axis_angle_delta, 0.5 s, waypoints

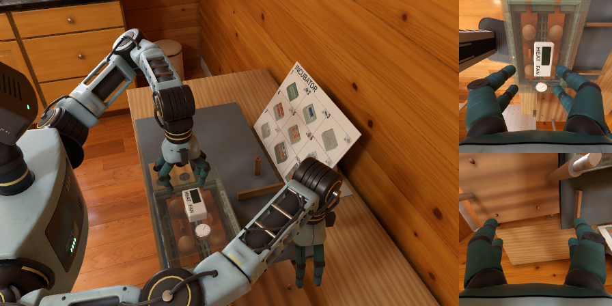R 595 -100 226, 0 0 -100, 0 100 0, 112, tips 19 -66 131, 19 66 131, -19 66 131, -19 -66 131. L 359 116 258, 0 -1 -100, 99 17 0, 60, tips 19 38 132, 19 -38 131, -19 -38 131, -19 38 131. Base. Camera 388 -524 925, 9 73 -68, 99 -12 0

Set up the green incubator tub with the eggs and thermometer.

done
